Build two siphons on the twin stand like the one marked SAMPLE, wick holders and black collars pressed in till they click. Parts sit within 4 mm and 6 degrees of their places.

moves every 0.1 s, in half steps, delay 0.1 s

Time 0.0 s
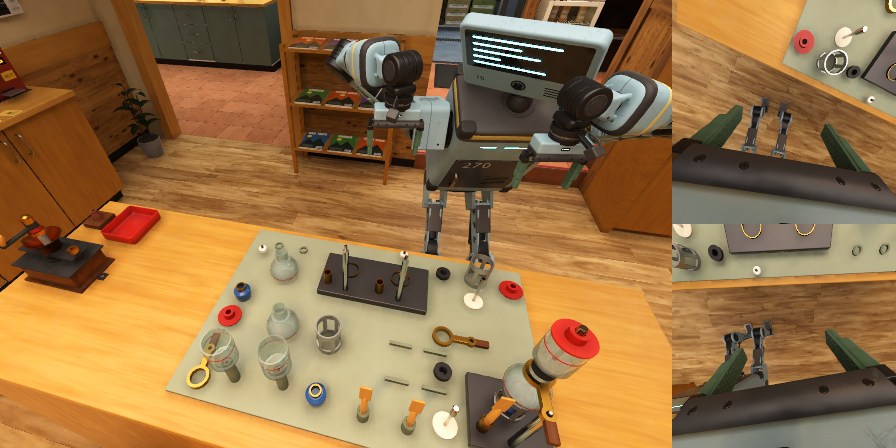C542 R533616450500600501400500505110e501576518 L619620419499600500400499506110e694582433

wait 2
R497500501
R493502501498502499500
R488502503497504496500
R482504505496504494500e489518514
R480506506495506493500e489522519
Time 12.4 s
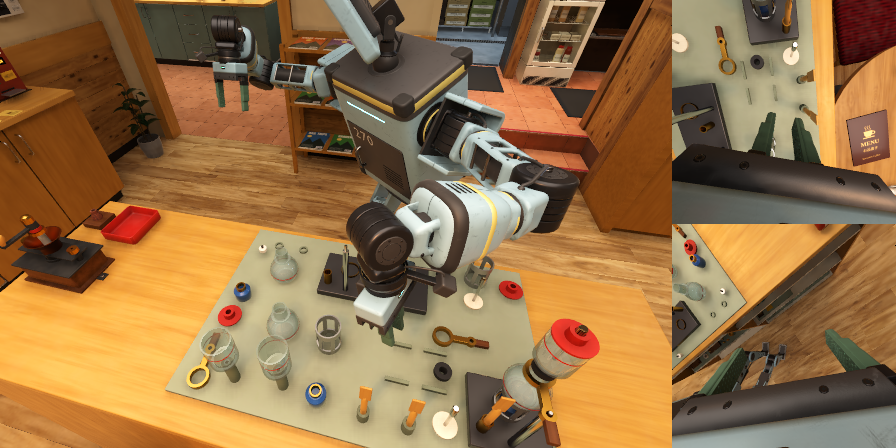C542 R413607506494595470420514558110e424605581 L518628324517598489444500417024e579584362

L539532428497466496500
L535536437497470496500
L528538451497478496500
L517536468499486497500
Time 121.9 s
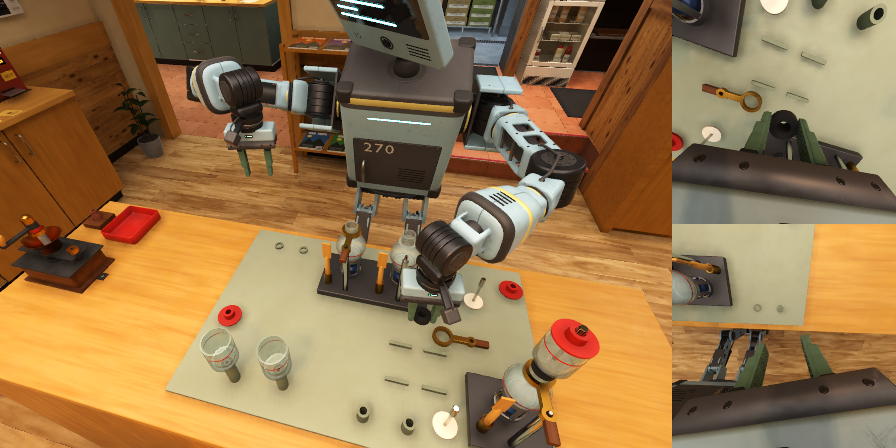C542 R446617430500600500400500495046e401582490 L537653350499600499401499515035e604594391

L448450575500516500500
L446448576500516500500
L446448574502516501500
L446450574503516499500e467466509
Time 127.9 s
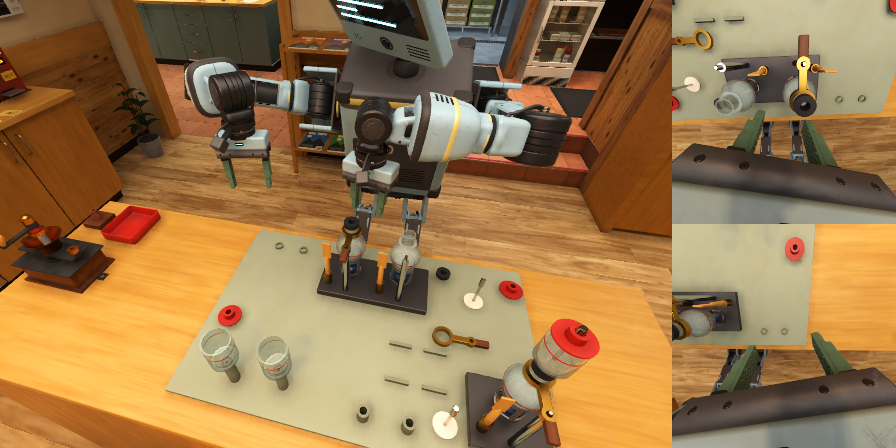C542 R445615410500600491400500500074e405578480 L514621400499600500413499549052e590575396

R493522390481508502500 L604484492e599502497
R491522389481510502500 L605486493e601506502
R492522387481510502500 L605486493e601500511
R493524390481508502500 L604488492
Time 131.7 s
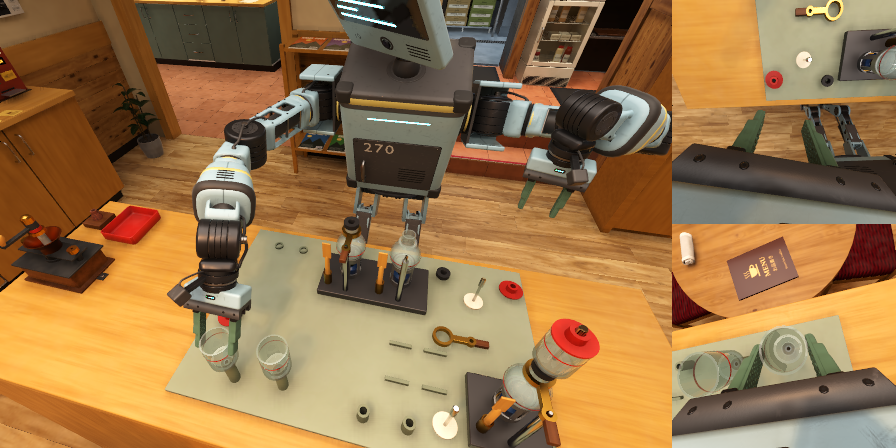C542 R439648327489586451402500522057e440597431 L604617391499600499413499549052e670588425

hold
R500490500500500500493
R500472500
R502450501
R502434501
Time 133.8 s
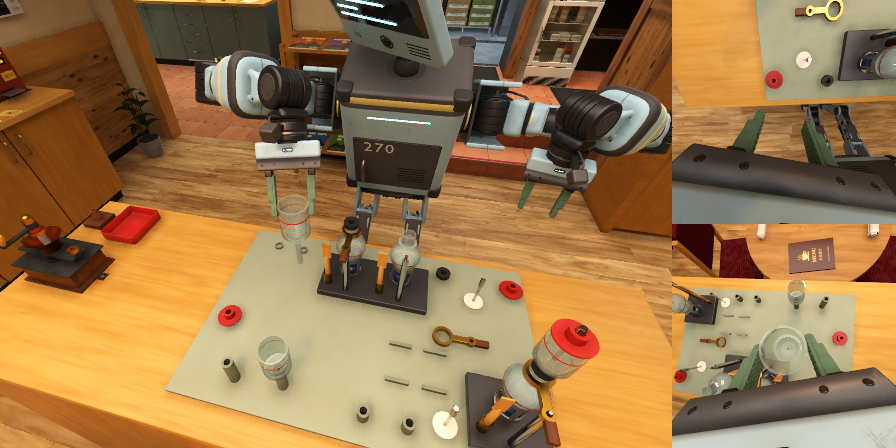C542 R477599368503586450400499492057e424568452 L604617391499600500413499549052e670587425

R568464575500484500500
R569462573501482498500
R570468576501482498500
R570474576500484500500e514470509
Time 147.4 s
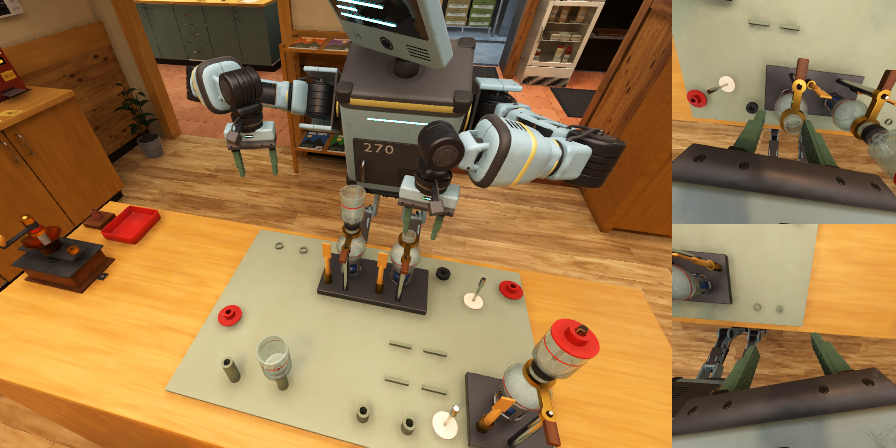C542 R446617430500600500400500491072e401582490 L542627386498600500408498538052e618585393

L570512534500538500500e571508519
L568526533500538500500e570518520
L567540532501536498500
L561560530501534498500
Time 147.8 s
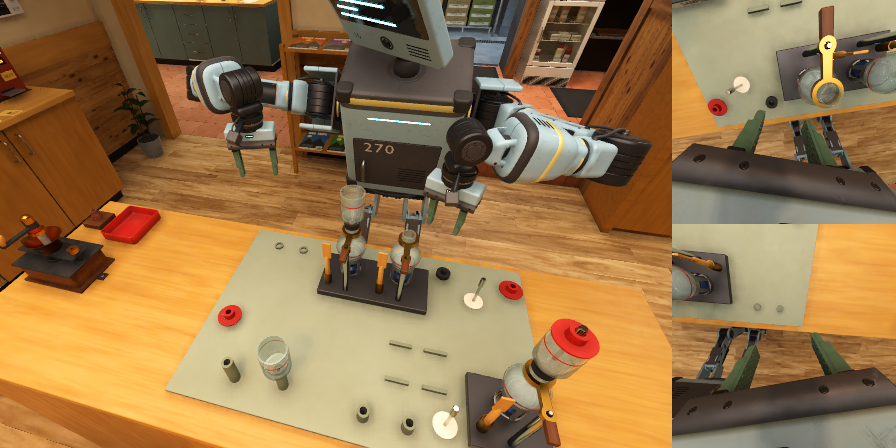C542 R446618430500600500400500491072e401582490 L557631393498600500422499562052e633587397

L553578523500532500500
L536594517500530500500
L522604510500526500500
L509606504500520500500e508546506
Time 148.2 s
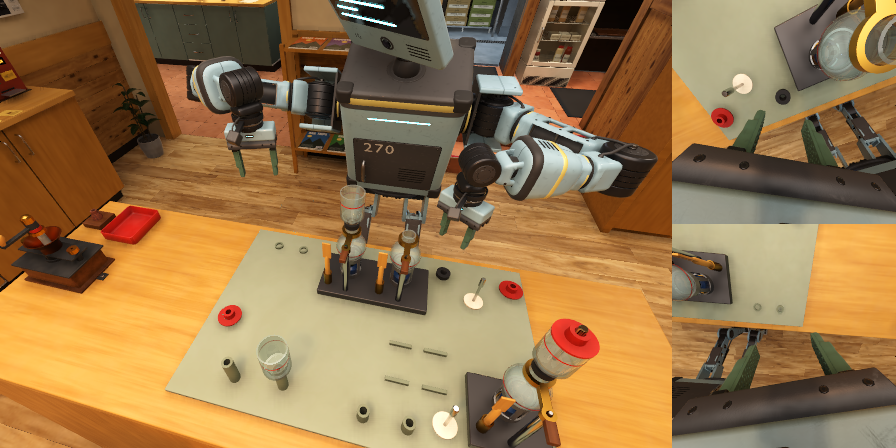C542 R446617430500600500400500491072e401582490 L567648397498600500438499579052e645597401

L504602502500516500500e503542504
L500584500500512500500e497536501
L500568500500510500500
L500550500
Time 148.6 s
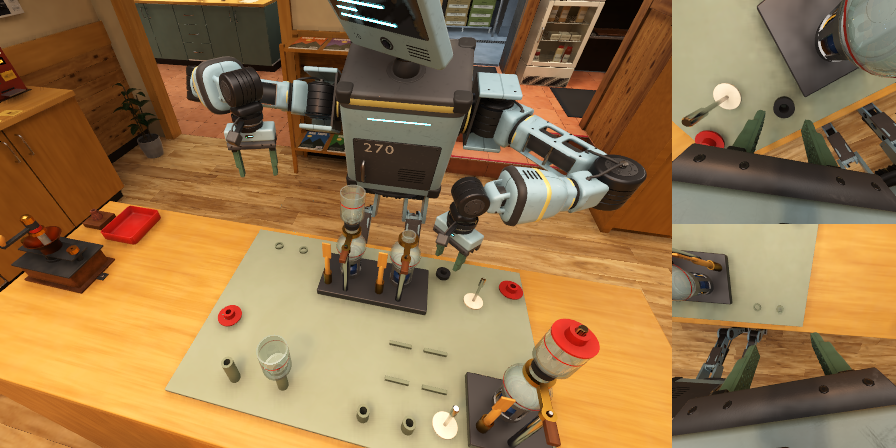C542 R446617430500600500400500491072e401582490 L568668398498600500447499585052e646606402

L500536500
L501518498
L500506500
L500500500
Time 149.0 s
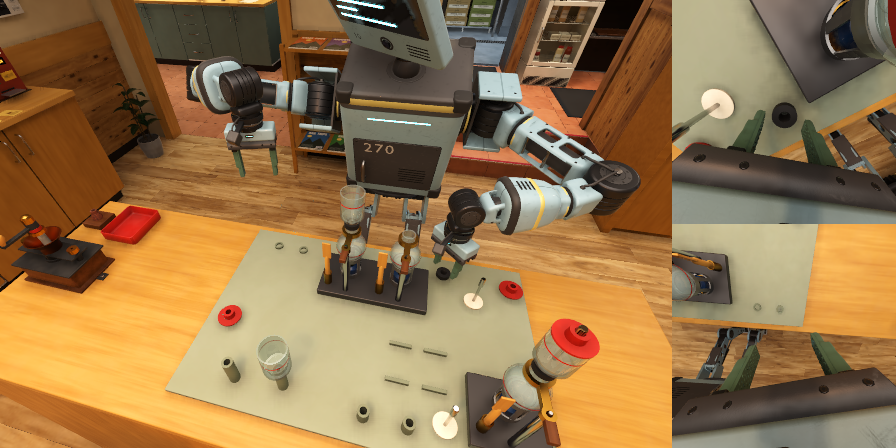C542 R446617430500600500400500491072e401582490 L568675398498600500449499586052e646610403

hold
L500502500
L500510500
L497518501501500498500
L497526501
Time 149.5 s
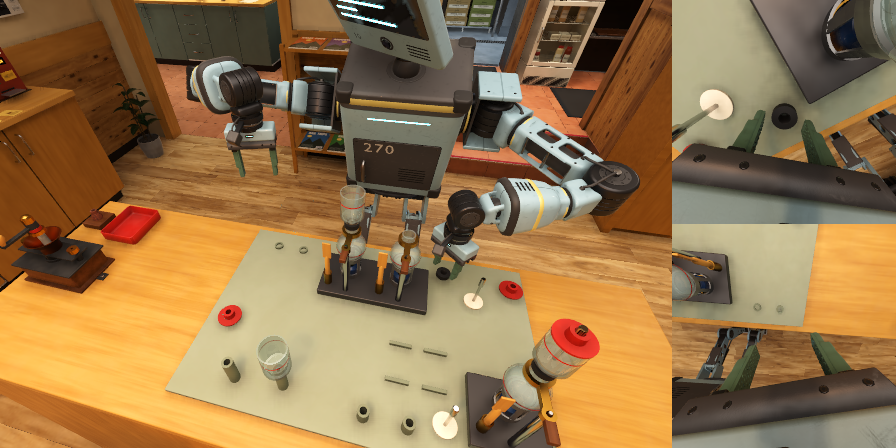C542 R446617430500600500400500491072e401582490 L568676398498600500449499586052e646611403

L500528500
L502522501
L500510500
L500504500
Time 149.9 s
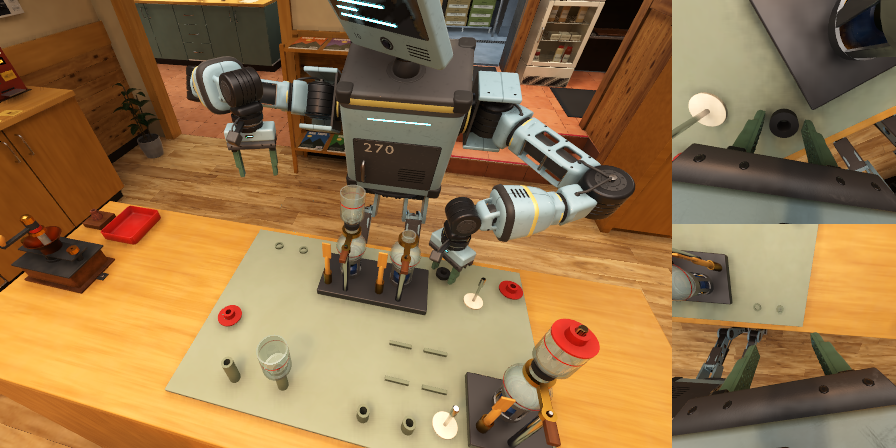C542 R446617430500600500400500491072e401582490 L568681398499600501449499586052e645613403

hold
hold
L500500500500500500460
L500500500500500500460
L500500500500500500460
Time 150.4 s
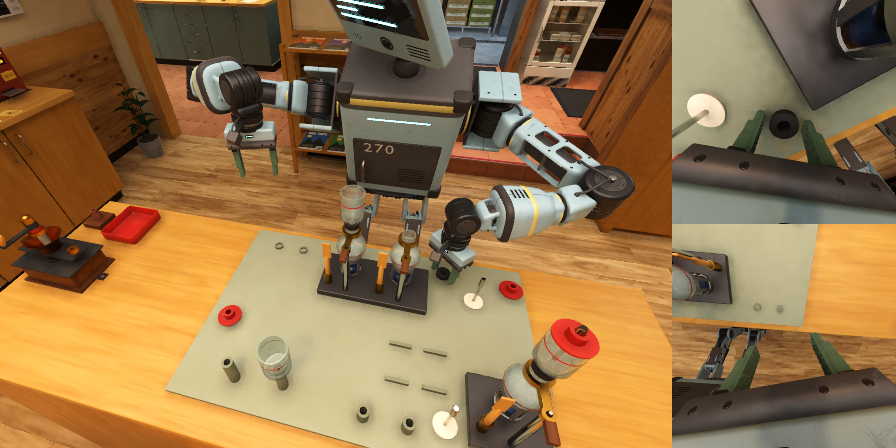C542 R446617430500600500400500491072e401582490 L568681398499600500449499586046e645614403

L500500500500500500490
L500496500500500500490
L500482500500500500490
L498462499
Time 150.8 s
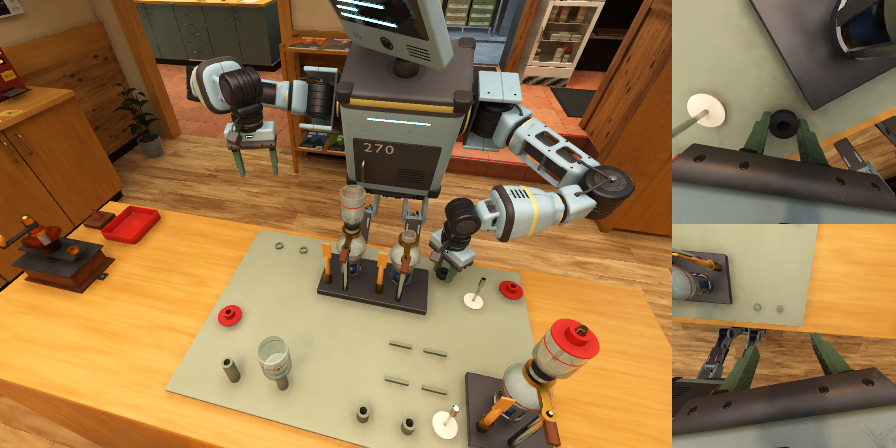C542 R446617430500600500400500491072e401582490 L568681398499600500449499586036e645613403

L498438499500498500500
L500422500500494500500
L498406499500490500500
L496402500500486500500e498448495
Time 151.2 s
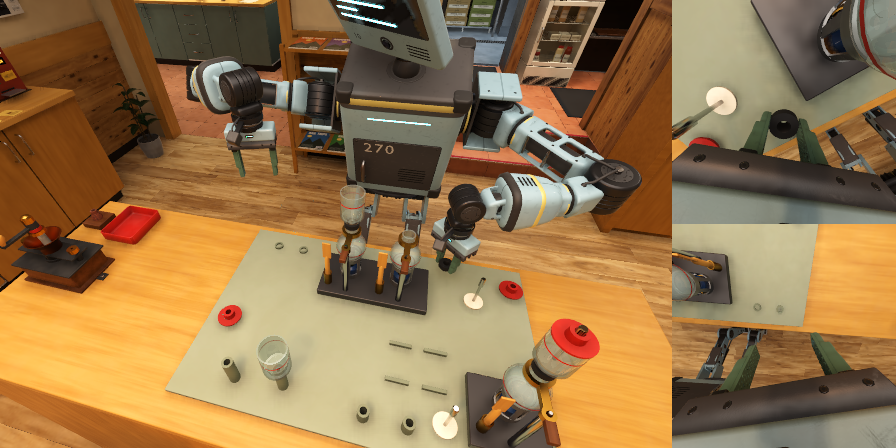C542 R446617430500600500400500491072e401582490 L567669398499600500447499585036e646608402

L487398498500484500500e488444492
L478400496502482501500e477448489
L464404492502478501500
L452414490501476498500
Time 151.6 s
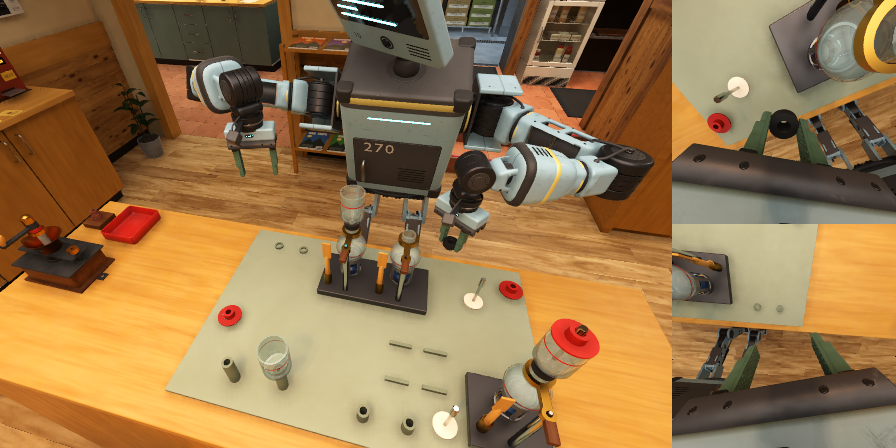C542 R446617430500600499400500491072e401582490 L565647397498600500438499578036e643597401

L435420487500472500500
L426430484500470500500
L419444483500468500500
L419458483500470500500e418462485
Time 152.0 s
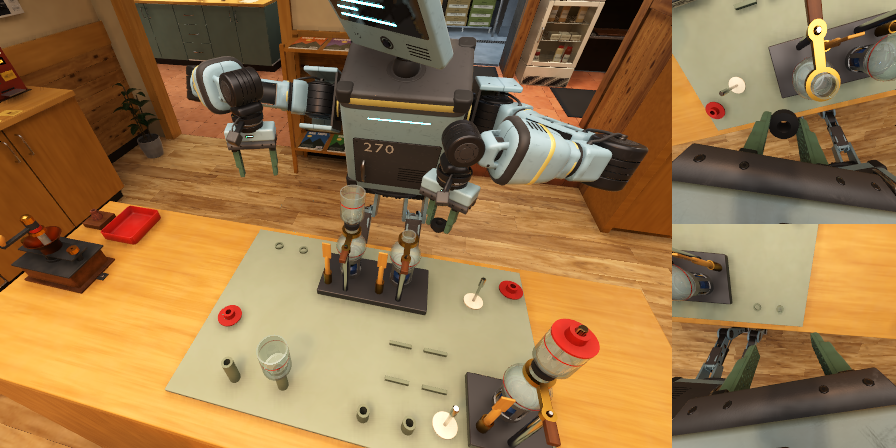C542 R446617430500600500400500491072e401582490 L554632395498600501425498566036e630588396

L434484486498478499500
L452510488497486501500
L477526493
L493530497
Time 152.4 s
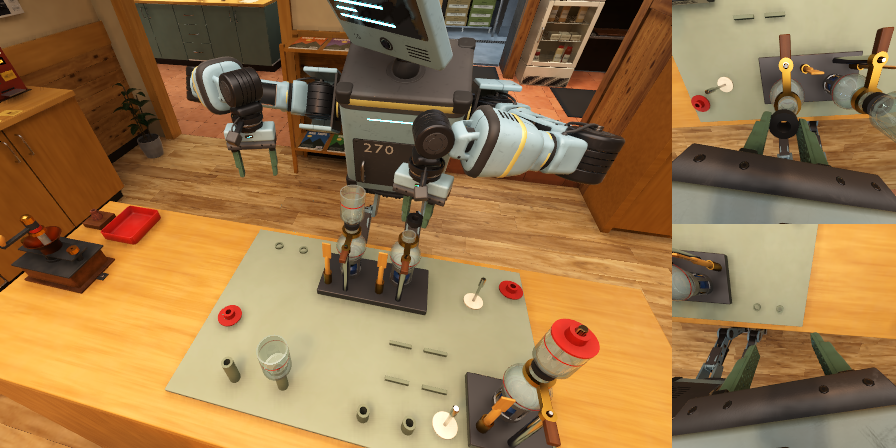C542 R446617430500600500400500491072e401582490 L538626392499600500413499550036e615583393

L500520500
hold
hold
L499506502503500499500
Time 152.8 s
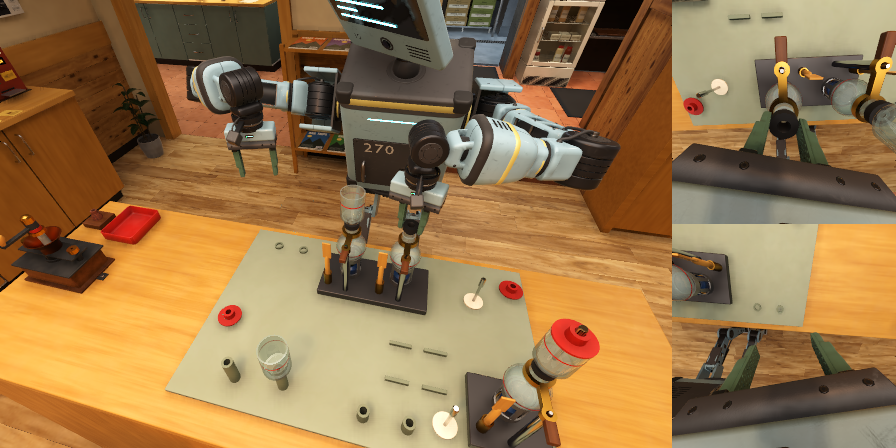C542 R446617430500600500400500491072e401582490 L537630392498600500413499549036e615585393

L501514503
L501516503
L500514500
L500516500
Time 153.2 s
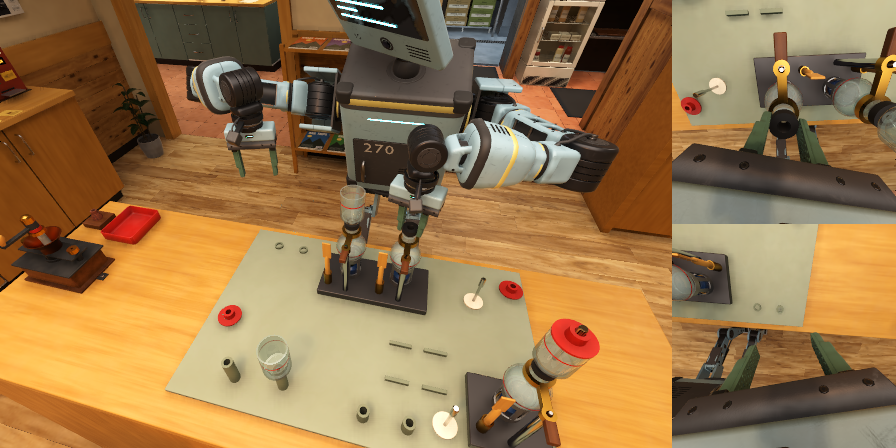C542 R446617430500600500400500491072e401582490 L537632392499600501413499549036e615587393

L500518500
L500518500
L500518500
L500524500
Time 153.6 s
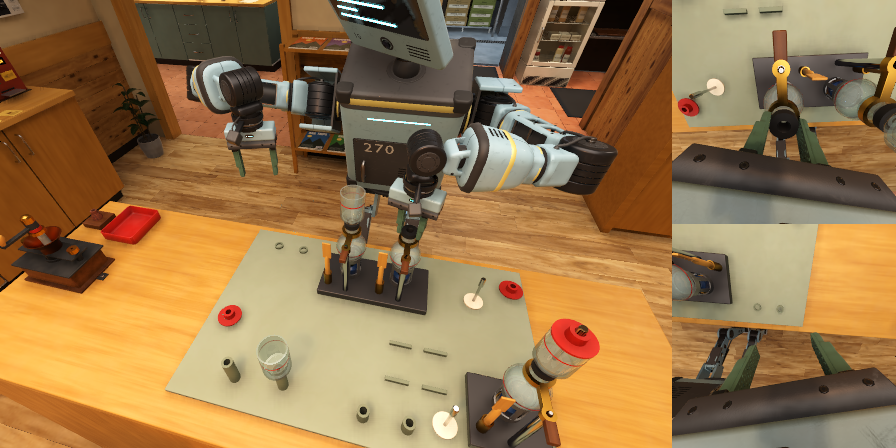C542 R446617430500600499400500491072e401582490 L537635392499600501413498549036e615588392

L500530500
hold
hold
L500520500502500501490
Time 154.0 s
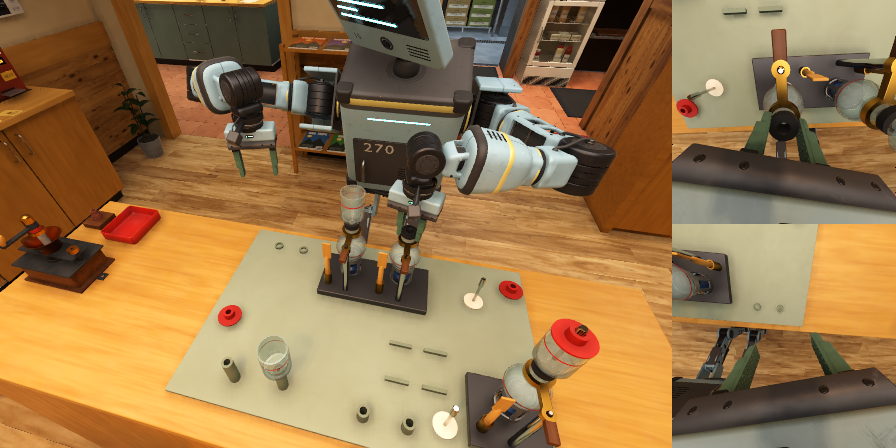C542 R446618430500600500400500491072e401582490 L537636392499600500413499549034e615589392

L500520500502500501490
L500520500503500499490
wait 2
L500512500
L500506500
L500500500
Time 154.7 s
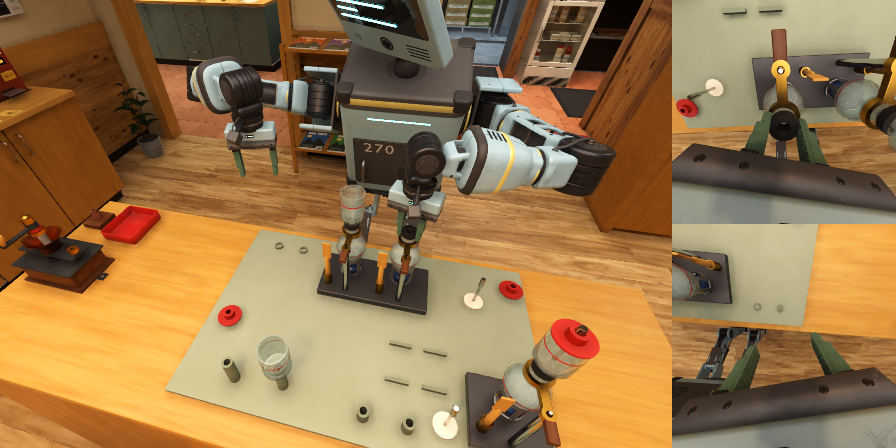C542 R446617430500600500400500491072e401582490 L537636392499600501413499549034e615589392

L502494501500500500500
hold
hold
hold
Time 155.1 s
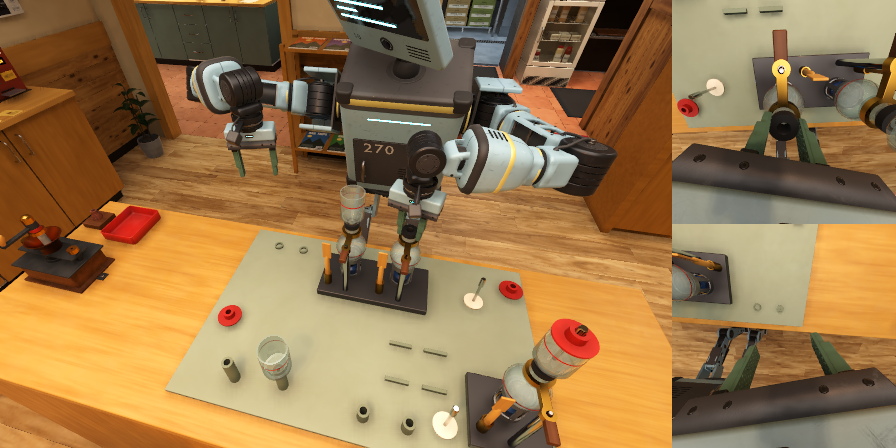C542 R446617430500600500400500491072e401582490 L537635392499600501413499549034e615589392

hold
L500502500
L500506500
hold
L500502500500500500518
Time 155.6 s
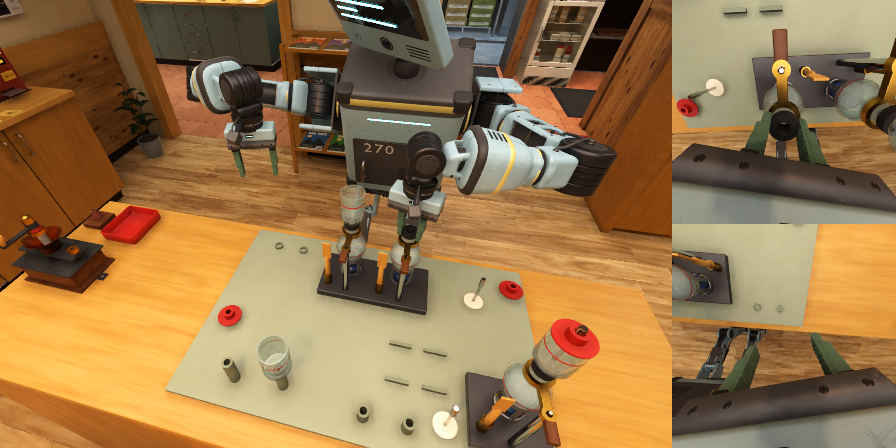C542 R446617430500600500400500491072e401582490 L537636392499600501413499549034e615589392

hold
hold
hold
R501498498500500500503 L500496500
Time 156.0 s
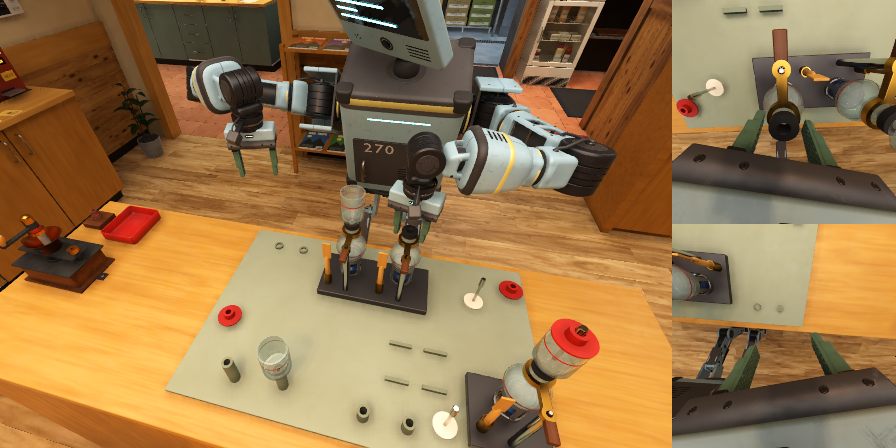C542 R446617430500600500400500491072e401582490 L537636392499600501413499549052e615589392

R503488488 L500478500
R506478474497502501500 L503458499
R510482447494504499500 L521444499
R515492423489506499500 L544440501e540468513
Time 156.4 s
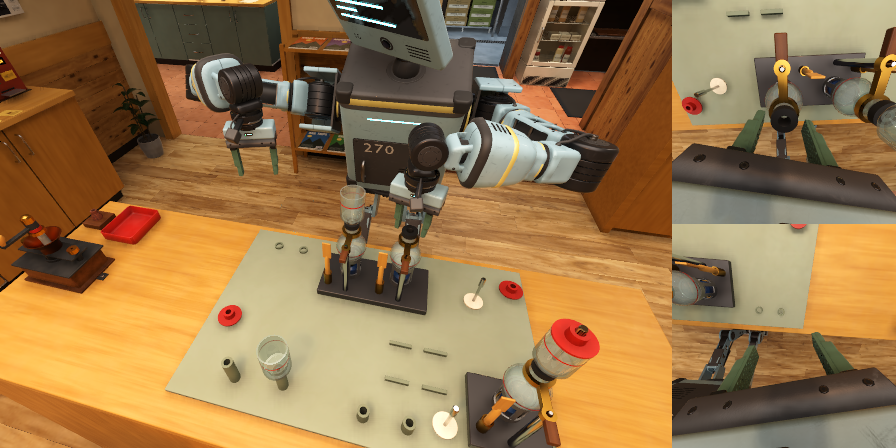C542 R447615427500600499400500492075e402581487 L537631392499600501413499549052e615587393

R520504408487508500500 L571450501e566474519
R522512400485508499500 L591460500
R522518395485508499500e527488440 L600472499
R520518394484510501500 L602474500
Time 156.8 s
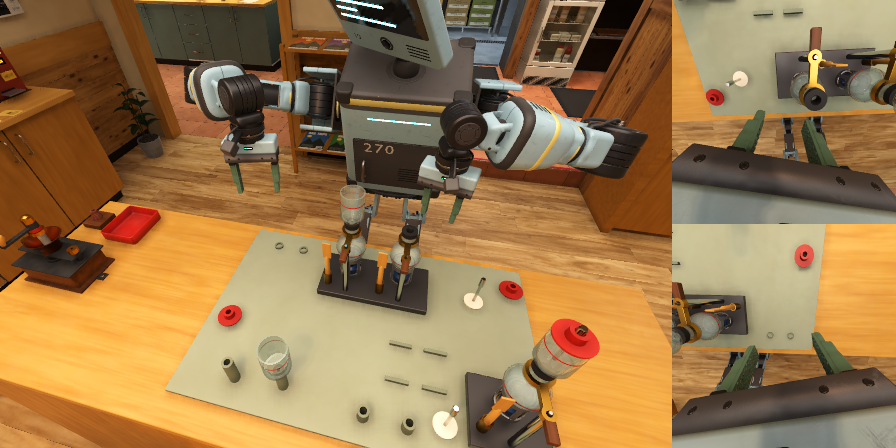C542 R450615408500600490400500497075e406578475 L551621392499600500413499549052e627582396

R521520397484510501500 L602480500
R521522397484508501500 L602482500
R519518396484508501500 L602480500e583498553
R519518396484508501500 L602480500e583490562
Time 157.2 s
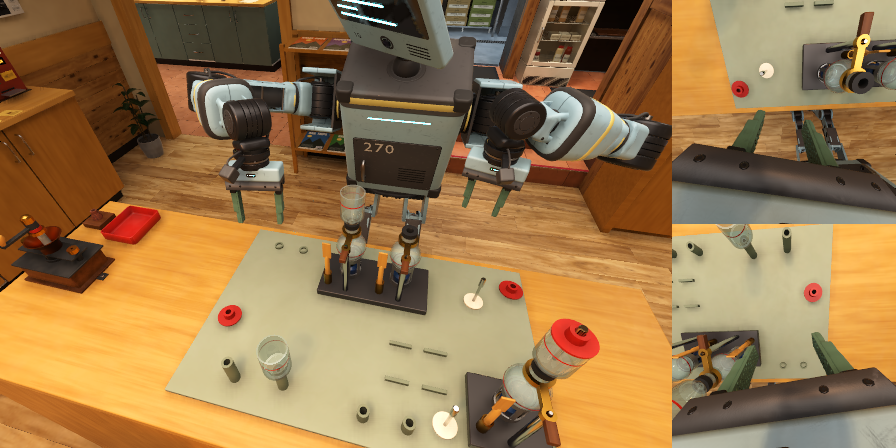C542 R455619383499598478400499504075e413577462 L576615392499600500413499549052e647583405

R519520396482510500500 L601484502e578500564
R521520397482510500500 L598490500
R520520394483510503500 L582502500
R519520396485508504500 L563512499498500499500
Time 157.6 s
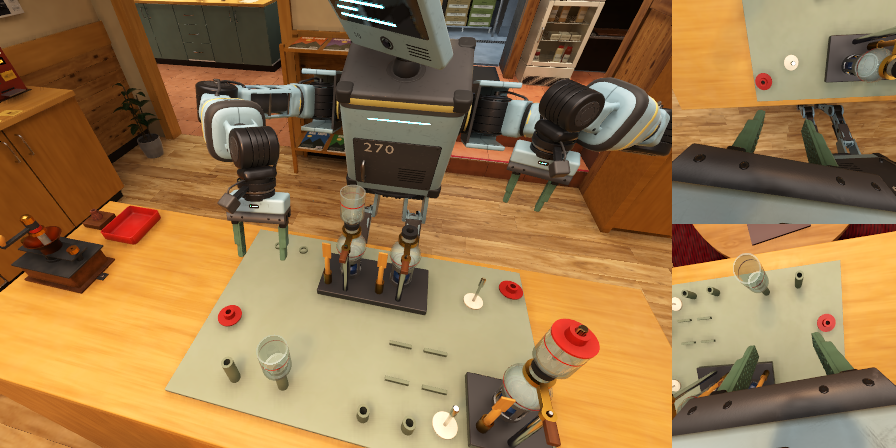C542 R459623364497595468401500510075e423579448 L595612392499600500413499549052e663584418

R519520396483508503500e565508443 L538520499
R516520397483508503500e572512444 L520522501
R516524401483510503500 L506516501
R516530408486508502500
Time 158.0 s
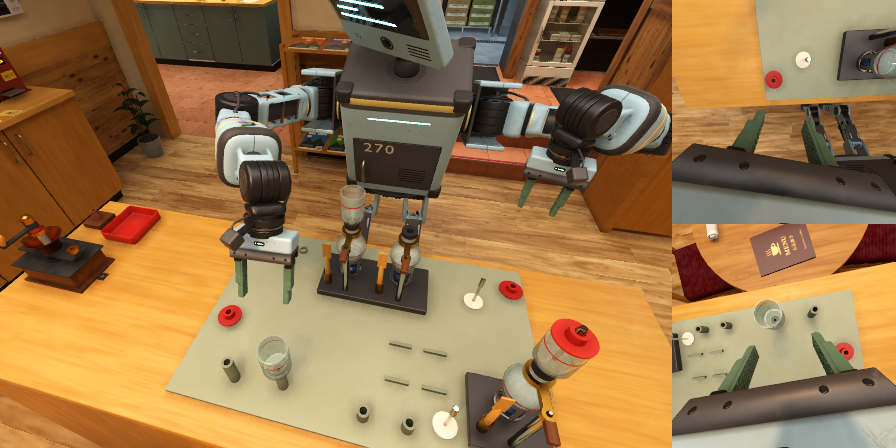C542 R463627342493591459401500517075e437581436 L604616391499600499413499549052e670588424

R512536424489506504500
R509534444492504503500
R504532469495502502500
R501528485
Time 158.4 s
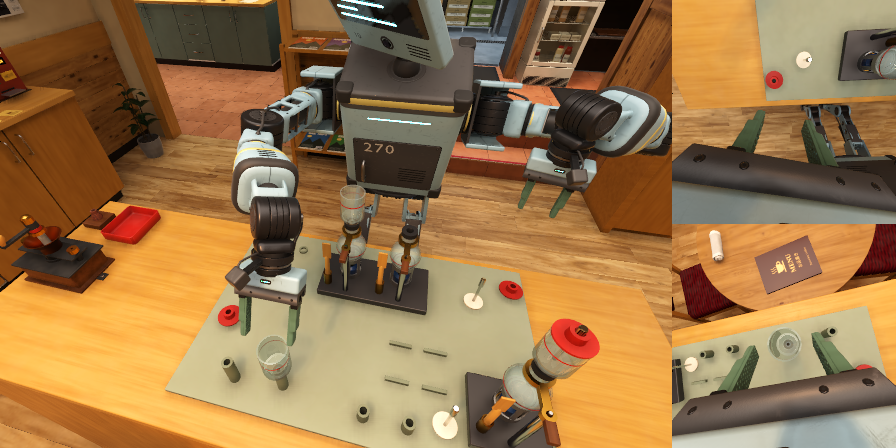C542 R467634325489587452402500521075e452588427 L604617391499600499413500549052e670588424

R499516493497502501500
R501508498
hold
hold
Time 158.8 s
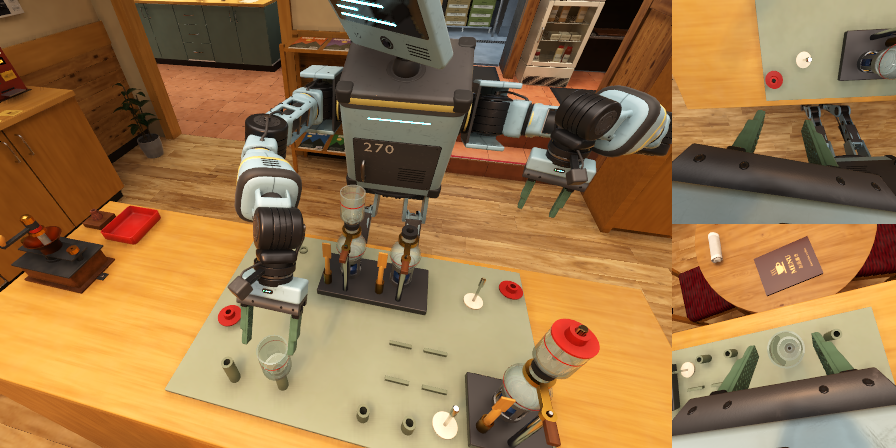C542 R467637323488586451402499522075e454590425 L604617391499600499413500549052e670588424

R500510500500498500500
R500520500
R500528500
R500530500
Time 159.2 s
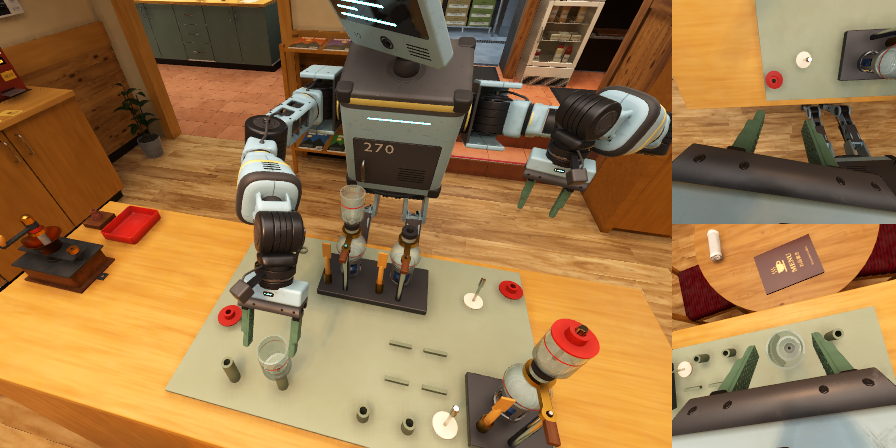C542 R467640323489586451402499521075e454591425 L604617391499600499413500549052e670588424

R500532500
R500530500
R500520500
R500514500
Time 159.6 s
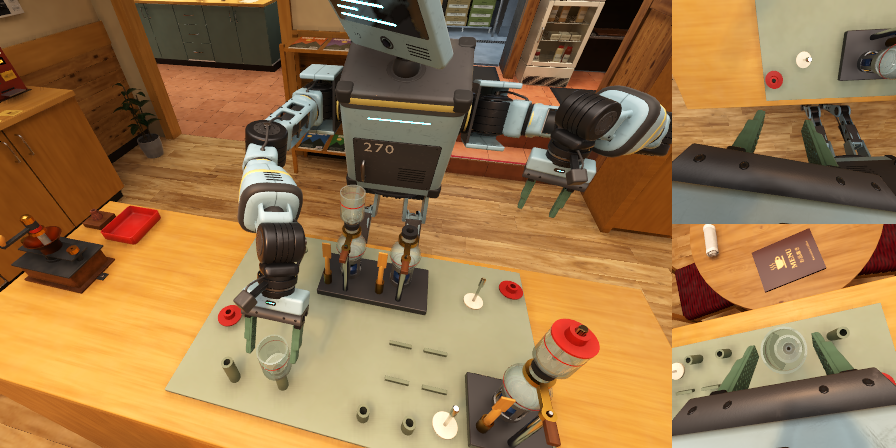C542 R467647323489586451402499521075e454594425 L604617391499600499413500549052e670588424

hold
hold
R500500500500500500493
hold
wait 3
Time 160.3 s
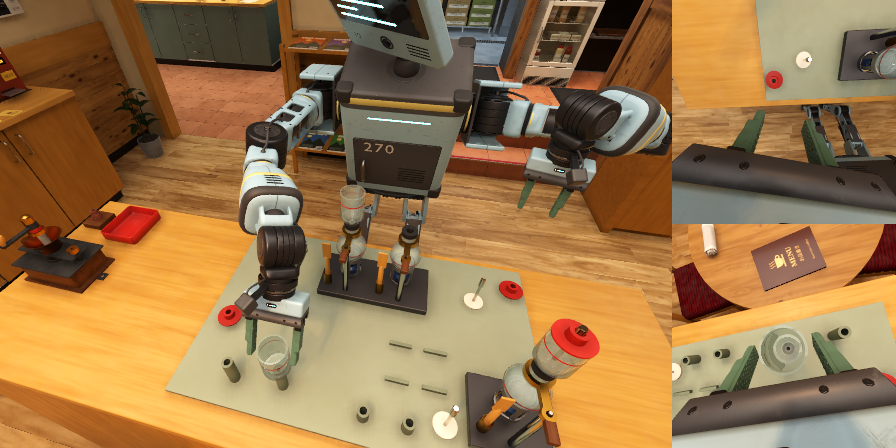C542 R467648323489586451402499521075e454595425 L604617391499600499413500549052e670588424

R500498500500500500493
R500498500500500500493
R500500500500500500493
R500502500500500500493
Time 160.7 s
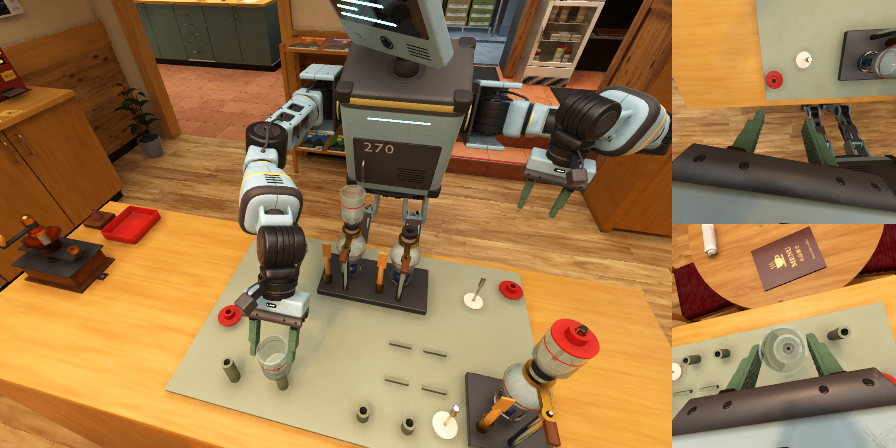C542 R467648323489586451402499521061e454595425 L604617391499600499413500549052e670588424

R500500500500500500493
hold
hold
R500498500501500498493
R500482500
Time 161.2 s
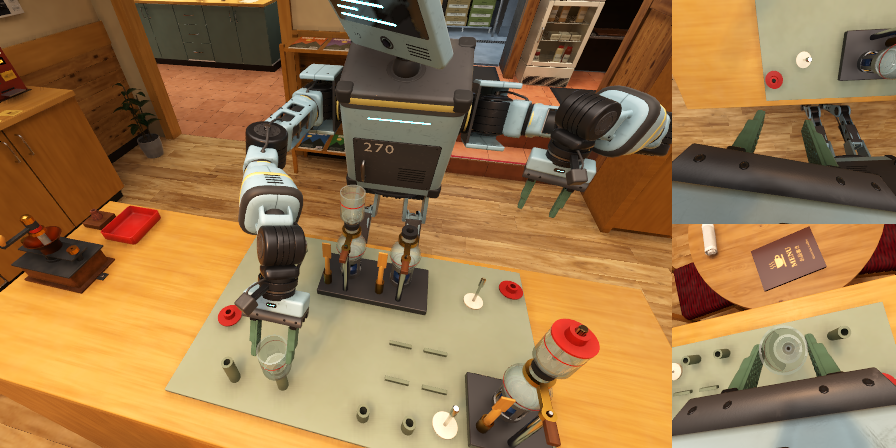C542 R467648323489586451402500521057e454595425 L604617391499600499413500549052e670588424

R502460501
R502440501
R502428501
R500422500
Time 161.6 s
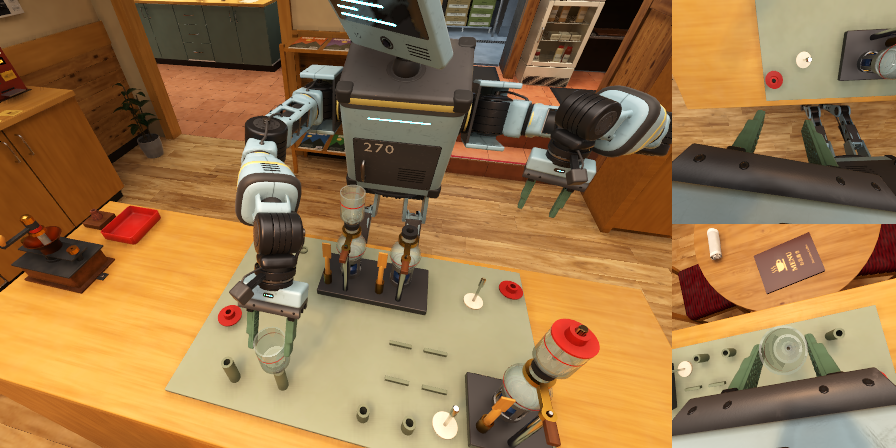C542 R467638323489587451402500521057e454592425 L604617391499600499413500549052e670588424

R505420504
R522422519500496500500
R541424535498492499500
R555436551498488499500
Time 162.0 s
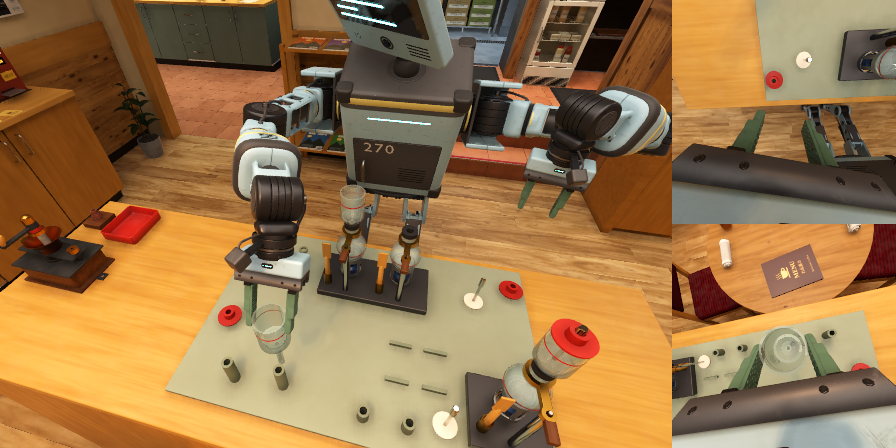C542 R470622326490586451402500519057e454583426 L604617391499600499413500549052e670588424

R565448563500486500500
R573456569502484501500
R575460570500484500500
R576462568500484500500
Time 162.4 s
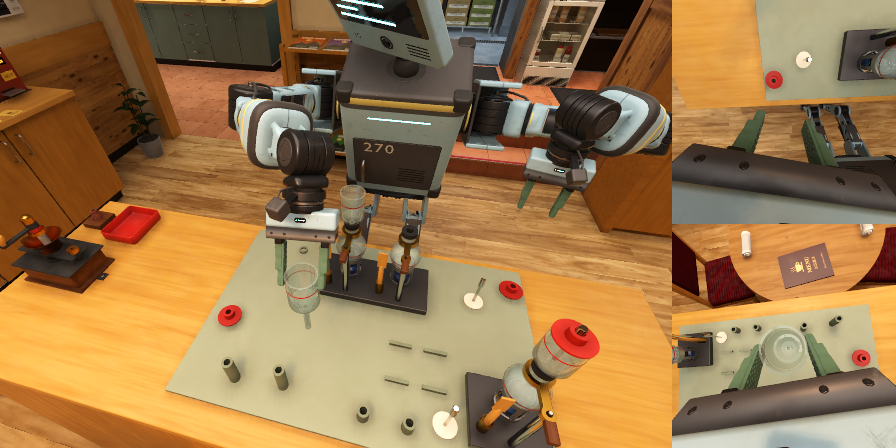C542 R484611339495586450400499509057e447575432 L604617391499600499413500549052e670588424

R575464570501484498500
R573464569503484499500e500468513
R573462569500484500500e505464513
R577464570500484500500e506466514
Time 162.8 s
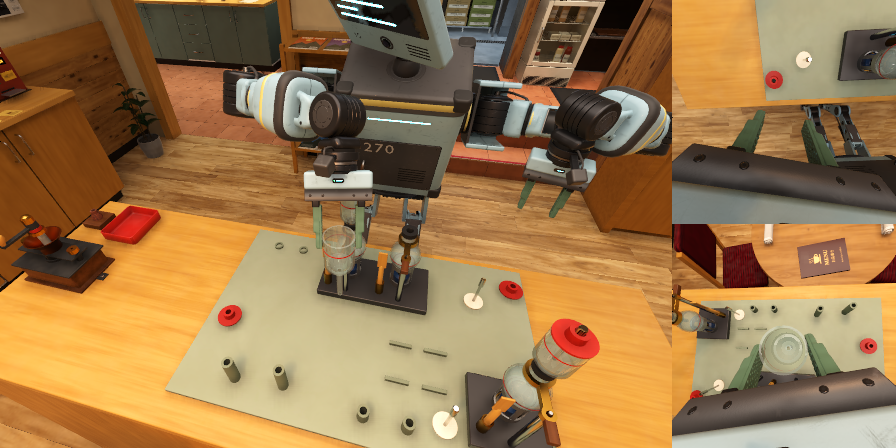C542 R498604353500586449400500499057e445568436 L604617391499600499413500549052e670588424

R575464570500484500500
R575464570503484499500
R575460570500484500500
R575464570500484500500
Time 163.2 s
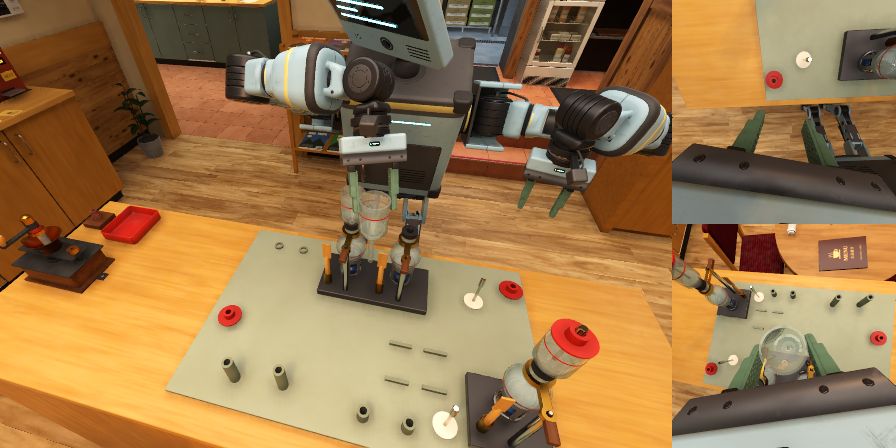C542 R514596368506586450401500487057e447561438 L604617391499600499413500549052e670588424

R575466570500484500500
R573470569500484500500
R572480568501484498500
R560500556501488498500
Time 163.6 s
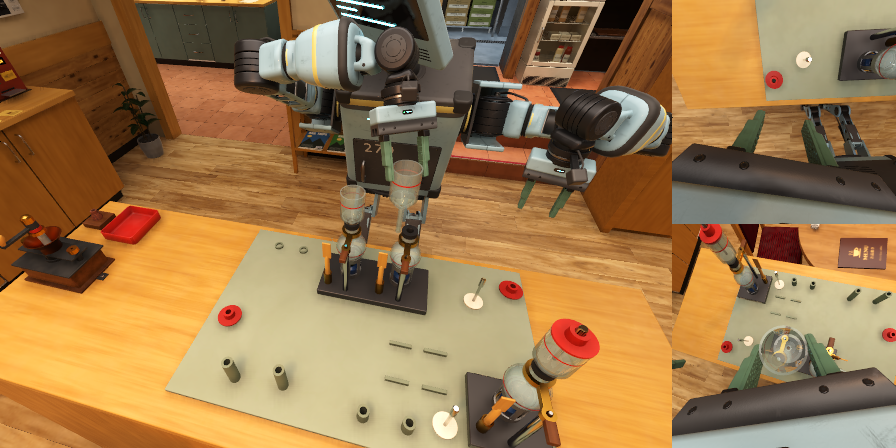C542 R532589385512586451403499474057e453556439 L604617391499600499413500549052e670588424

R542520538500494500500e519492498
R520530519e508498497
R506530505e500506496
R500520500e497506496
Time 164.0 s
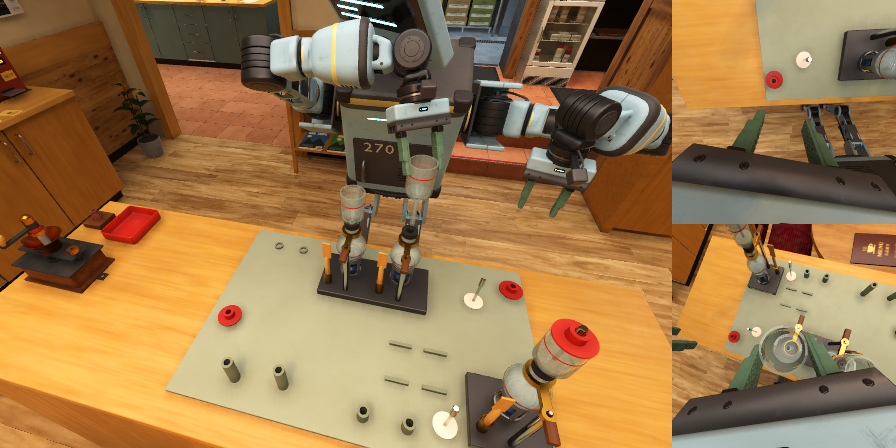C542 R539593392514586451405499470057e457554439 L604616391499600499413500549052e670588424

hold
hold
hold
R499506497502500501500
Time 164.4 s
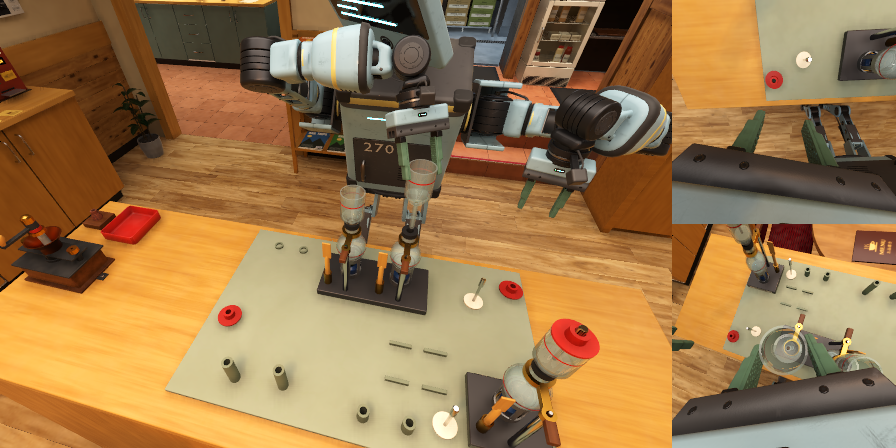C542 R539594392514586452405499470057e456554438 L604617391499600499413500549052e670588424

R499514497
R498518499502500501500
R500518500
R500526500
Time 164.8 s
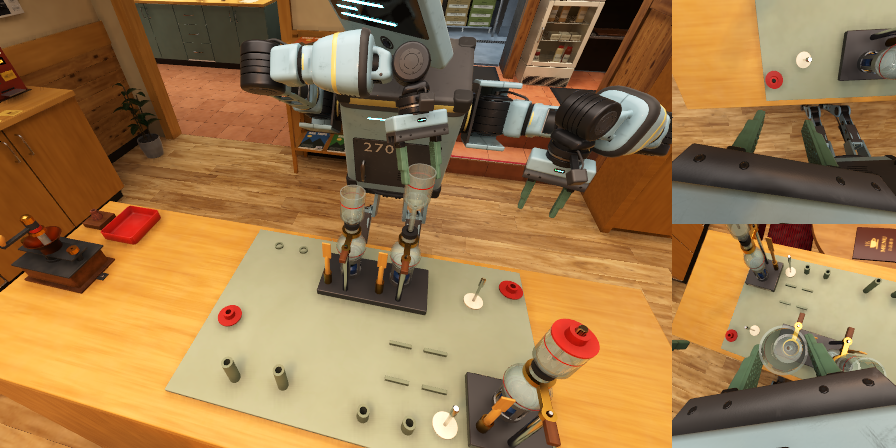C542 R539597391514587453405499470057e456555437 L604617391499600499413500549052e670588424

R500536500
R500540500
R500538500
R500540500
